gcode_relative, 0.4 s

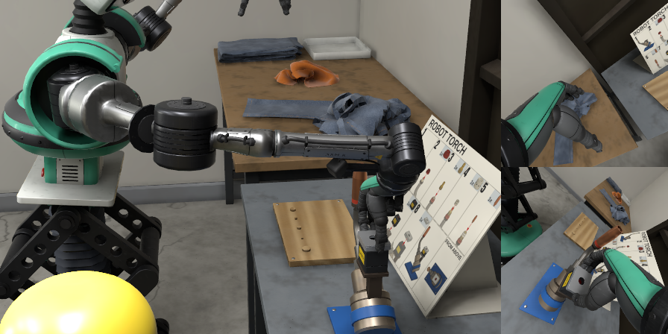R 538 -386 208, 2 -1 -100, -3 100 -1, 51, tips 15 13 124, 24 79 125, 6 79 125, -10 42 56, -22 42 51. L 433 401 463, 0 0 -100, -100 0 0, 96, tips 15 12 123, 21 -106 124, 4 -106 125, -13 -107 122, -28 -104 102. Base. Camera 243 -1446 777, 7 92 -38, 100 -9 -2

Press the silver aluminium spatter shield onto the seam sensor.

T1 G91 G1 X0.1 Y0.4 Z-5.1 A0.0 B0.0 C0.0 S36.4
